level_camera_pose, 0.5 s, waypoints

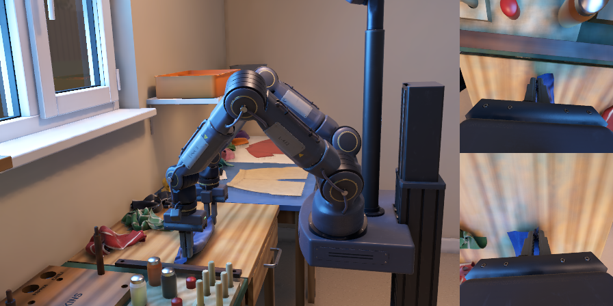R -82 554 1399, 0 100 0, 97 0 -25, 9. L -139 554 1169, 0 100 0, -97 0 24, 3. Base. Camera 1353, -1 23 97, 100 4 0
R479638600500600500597500475009 L465639542500600500403500524003 B500500500

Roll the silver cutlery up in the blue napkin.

R479638600500600500597500475007 L465638542500600500403500525004
